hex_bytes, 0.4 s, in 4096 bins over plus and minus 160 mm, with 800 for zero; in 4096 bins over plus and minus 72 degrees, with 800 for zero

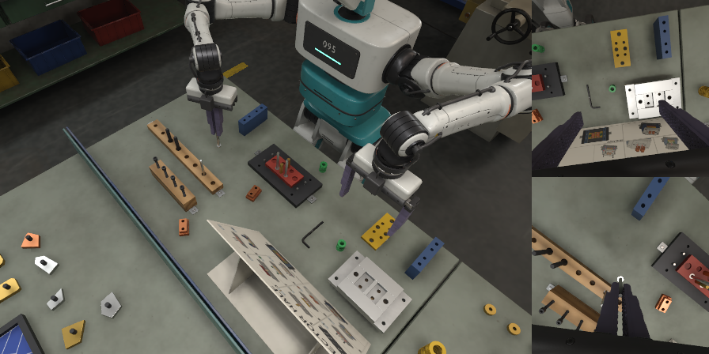R -142 814 747, -1 100 -1, 95 1 -30, 7. L 239 722 419, 0 100 0, 67 0 -74, 128. Base. Camera 983, 1 82 58, 100 -1 0

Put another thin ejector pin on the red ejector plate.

905D426CD7F77FE7F4FFF800800800800800800000800800800
